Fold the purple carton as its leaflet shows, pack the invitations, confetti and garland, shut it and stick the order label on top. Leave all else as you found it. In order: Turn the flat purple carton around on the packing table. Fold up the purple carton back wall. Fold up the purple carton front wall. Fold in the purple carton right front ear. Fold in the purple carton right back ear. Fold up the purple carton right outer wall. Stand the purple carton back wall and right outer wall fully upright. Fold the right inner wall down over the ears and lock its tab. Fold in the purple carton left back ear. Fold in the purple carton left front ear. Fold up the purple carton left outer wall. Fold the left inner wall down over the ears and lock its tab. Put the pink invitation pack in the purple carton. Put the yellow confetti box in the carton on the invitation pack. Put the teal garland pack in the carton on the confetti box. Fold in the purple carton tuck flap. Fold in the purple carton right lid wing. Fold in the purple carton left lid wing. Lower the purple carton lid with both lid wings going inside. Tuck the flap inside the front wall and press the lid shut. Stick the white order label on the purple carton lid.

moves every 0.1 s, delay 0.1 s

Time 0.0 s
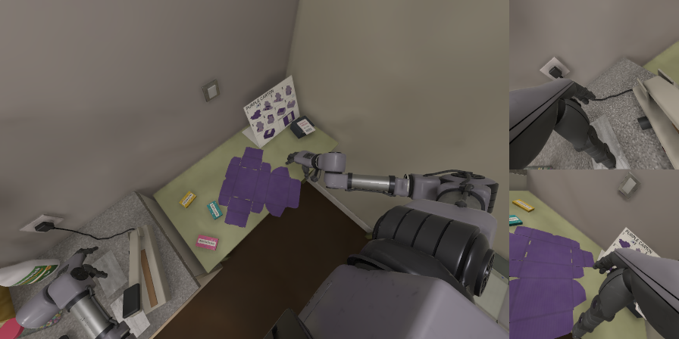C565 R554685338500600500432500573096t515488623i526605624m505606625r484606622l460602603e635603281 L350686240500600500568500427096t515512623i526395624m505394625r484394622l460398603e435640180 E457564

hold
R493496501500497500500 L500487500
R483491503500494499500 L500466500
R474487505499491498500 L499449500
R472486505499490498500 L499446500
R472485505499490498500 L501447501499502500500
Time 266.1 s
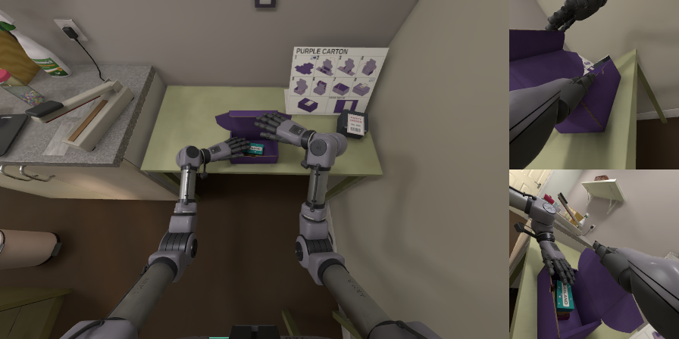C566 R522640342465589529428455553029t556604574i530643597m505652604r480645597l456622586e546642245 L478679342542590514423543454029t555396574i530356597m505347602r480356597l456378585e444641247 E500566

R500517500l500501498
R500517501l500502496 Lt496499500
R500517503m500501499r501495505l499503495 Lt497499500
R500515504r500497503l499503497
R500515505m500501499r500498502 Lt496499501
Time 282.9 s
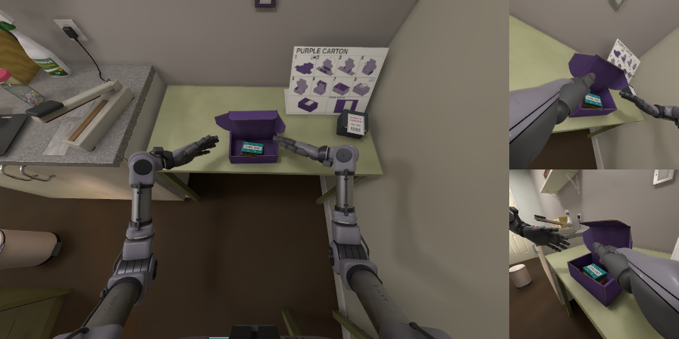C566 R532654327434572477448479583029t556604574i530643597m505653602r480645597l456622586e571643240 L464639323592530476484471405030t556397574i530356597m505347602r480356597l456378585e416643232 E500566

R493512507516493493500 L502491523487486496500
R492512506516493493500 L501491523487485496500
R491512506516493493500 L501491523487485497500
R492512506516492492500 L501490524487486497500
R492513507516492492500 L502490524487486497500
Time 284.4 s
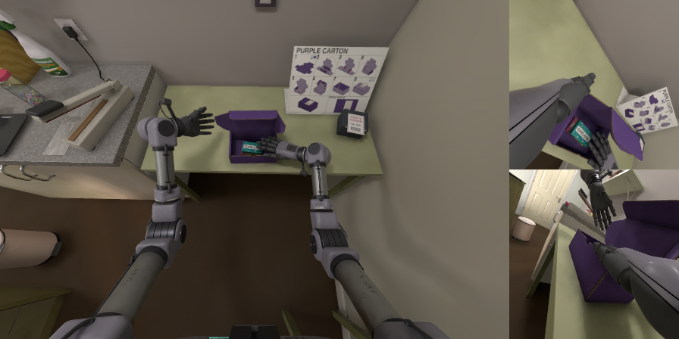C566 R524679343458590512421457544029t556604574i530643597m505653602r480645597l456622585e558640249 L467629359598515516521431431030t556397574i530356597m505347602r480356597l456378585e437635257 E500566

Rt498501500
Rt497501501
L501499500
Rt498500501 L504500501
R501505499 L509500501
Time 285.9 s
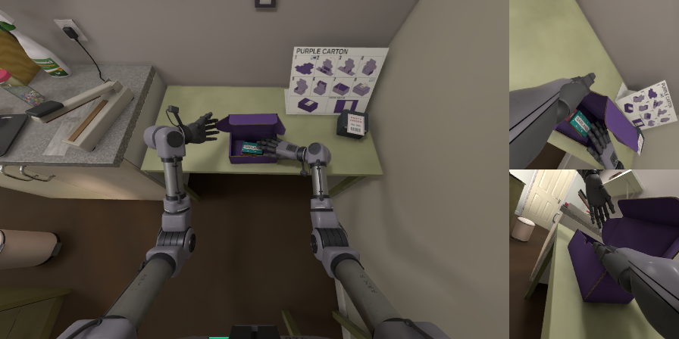C566 R524679343458590513421456544029t556603575i530643597m505653602r480645597l456622585e558640249 L474628351598515516522431431031t556397574i530356597m505344598r480356597l456378585e444640250 E500566

Rt497501500 L514500489m500503504
Rt497501500 L515500490m500503504
L515500492
Rt496501501 L516500493m500504506
L517500495m500505506
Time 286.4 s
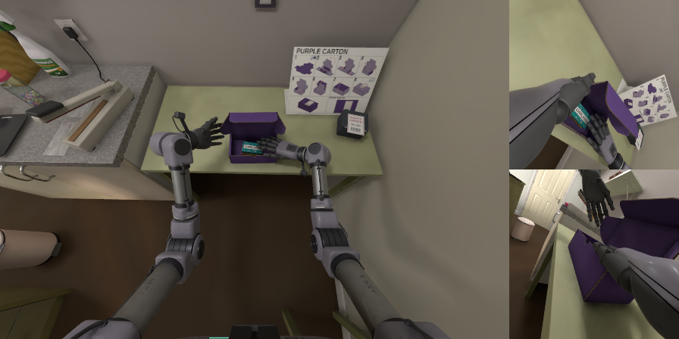C566 R524679344458590513421457544029t556604574i530643597m505653602r480645597l456622585e558640249 L480628345597515516522431431032t556397574i530356597m505343598r480356597l456378585e451642246 E500566

L518500496m500506507
Rt497501500 L518500498m500504505
L516500500m500505506
L511500501i500500499
Rt496501500 Lm500503503
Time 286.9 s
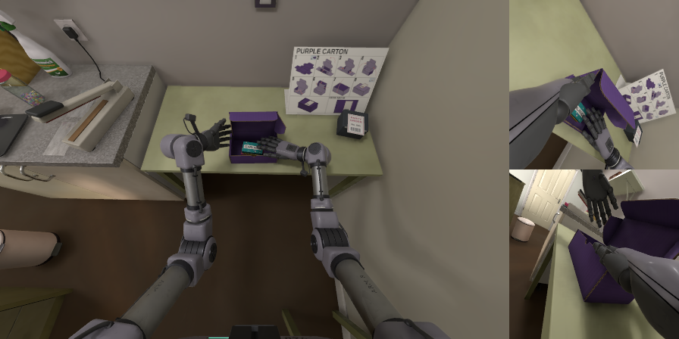C566 R524679343458590513421457544029t556604574i530643597m505653602r480645597l456622585e558640249 L488629344598515516522431431030t556397574i530356596m505346601r480356597l456378585e460641245 E500566

Li500501501m500503503
Lm500503503
Lm500504503
Rt496501501 Lm500503503
Lm500502502
Lm500503503
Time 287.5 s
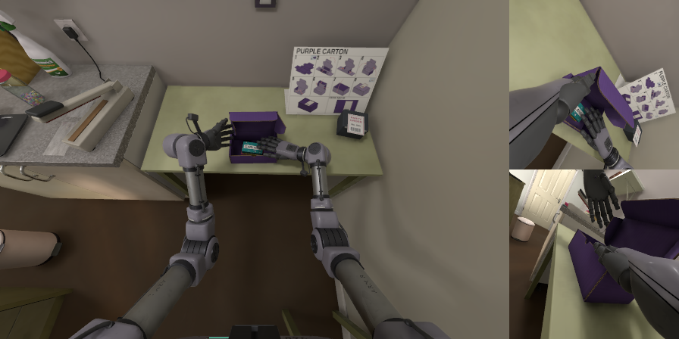C566 R524679344458590513421457544029t555604574i530643597m505653602r480645597l456622585e558640249 L489628344598515516522431431029t556397574i530357597m505348604r480356597l456378585e461641245 E500566

Rt497501501 L500500499500500500500m500502502
hold
Lm500501500
Rt498501500 L500500500m500501501
Rt496501500 L494500500m500502502
L486500500
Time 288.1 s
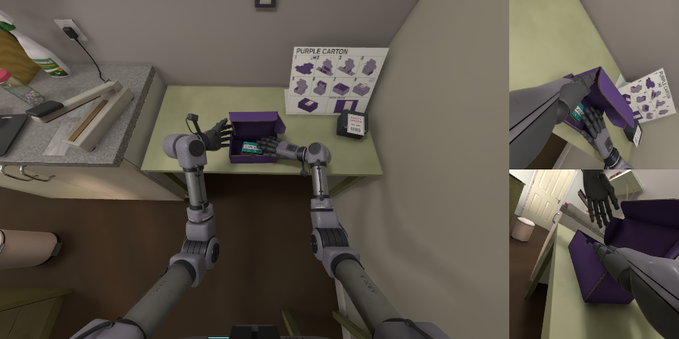C566 R524679343457590513421456544029t556604575i530643597m505653602r480645597l456622585e558640249 L489628344597515516522431431029t556397574i530357597m505349603r480356597l456378585e461641245 E500566

L481500501
Rt494502500 L481500502m500501501
Rt497501500 L483500505
Rt496501500 L483500507m500499500
L483500506m500497498
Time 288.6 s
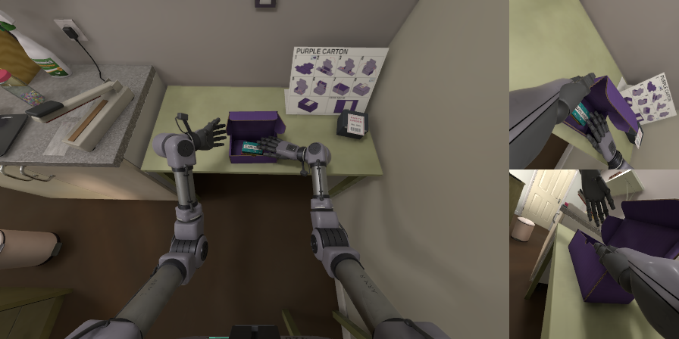C566 R524679344458590513421457544028t553605574i530643597m505653602r480645597l456622585e558640249 L481628345598515516522431431028t556397574i530357597m505350605r480356597l456378585e451642246 E500566

Rl500500501 L484500504m500497497
L490500501
Rl500500501 L496500500
hold
Rt500500501l501497504
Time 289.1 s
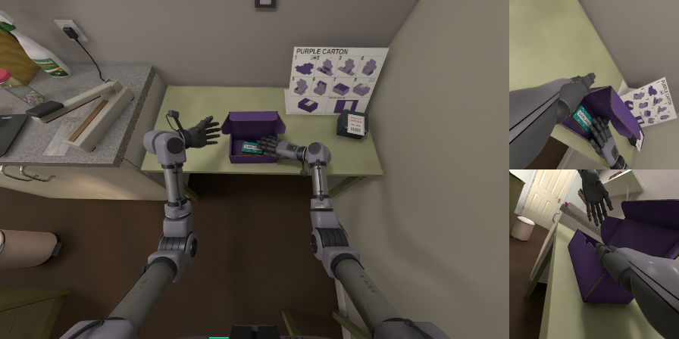C566 R524679344458590513421457544028t552605574i530643597m505653602r480645597l455624584e558640249 L475628347598515516522431431030t556397574i530357597m505347602r480356597l456378585e444641247 E500566

hold
Rt501500500l501497504
Rt502499500
Rt503499500l501497503
Rt503499500 L500501498
Rt503499500
Rl500501498
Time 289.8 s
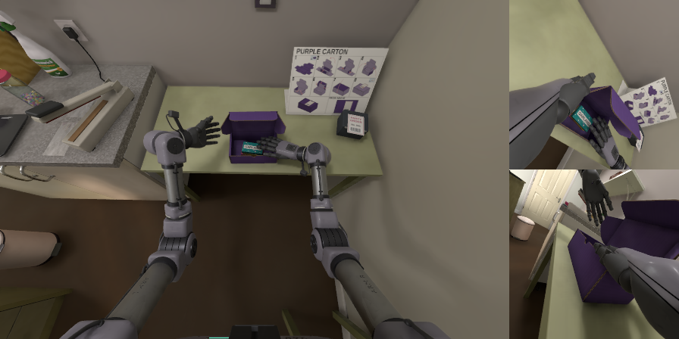C566 R524679344458590514421457544028t554604575i530643597m505653602r480645597l456620587e558640249 L475628347598515516522431431030t556397574i530357597m505347602r480356597l456378585e444641247 E500566

Rt503499500l500502497
R500500496 L494500500
R499489493499501499500t503499500l500501500 L485500499
R498478487498502500500t504498500 L483499500499500500500
R500469479495502502500t502499500 L490498502498500500500
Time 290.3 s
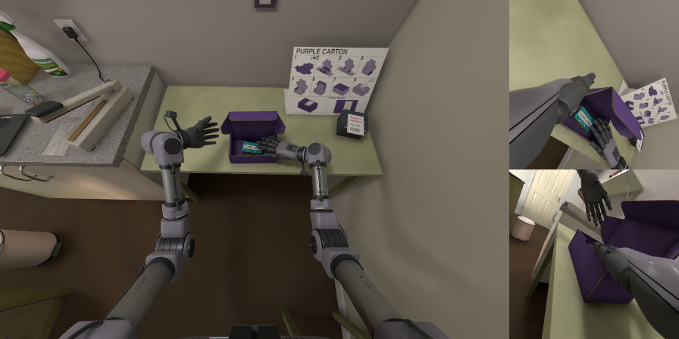C566 R525677343459590512421458545029t557604574i530643597m505653602r480645597l456622584e558640248 L472628346598515516522431431030t556397574i530357597m505347602r480356597l456378585e441641247 E500566

R505470477491504504500t498501500l500500499 L497497505497500500500
R509477482487506506500l500499500 L501498505497500500500
R509483489484507507500 L500498505497500500500
R508486492483507508500t500499500 L499497505497500500500
R507487494484507508500t501500500 L499497505497500500500
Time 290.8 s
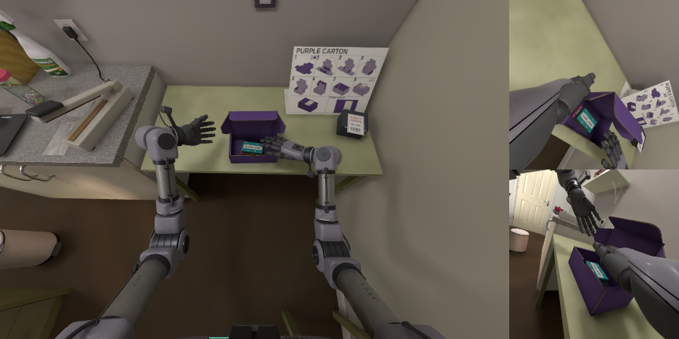C566 R527664333452588501429461559029t556604574i530643597m505653602r480645597l456622585e561644241 L469627348598516515522428434030t556397574i530357597m505347602r480356597l456378585e438639250 E500566

R508487494484507508500t499500500l500501500 L500498505496500500500
R508488494484507507500t499500500 L500497505496500500500
R509488494484508507500 L500496505497500500500
R508488493484508508500l500500499 L500497505497500500500
R508488492484507508500t501500500l500499500 L500497504497500500500
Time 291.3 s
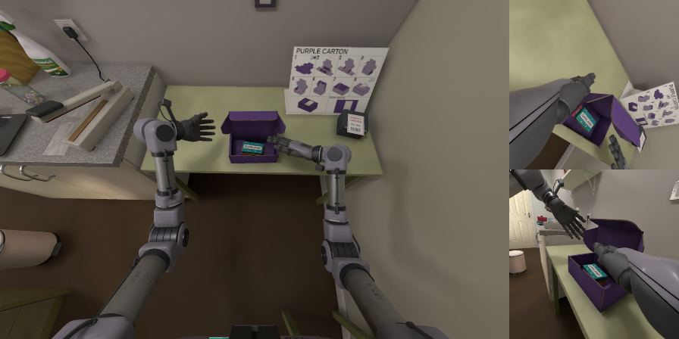C566 R530657329440578484443472577029t555604574i530643597m505653602r480645597l456623585e567644241 L469626351598516514522424439030t556397574i530357597m505347602r480356597l456378585e438636254 E500566

R508488493484507508500 L500498505497500500500
R509488494484507507500 L499498505497500500500
R508488493484508507500 L499497505497500500500
R508489493484508507500 L499497505496500500500
R508489492484507508500 L500497505496500500500
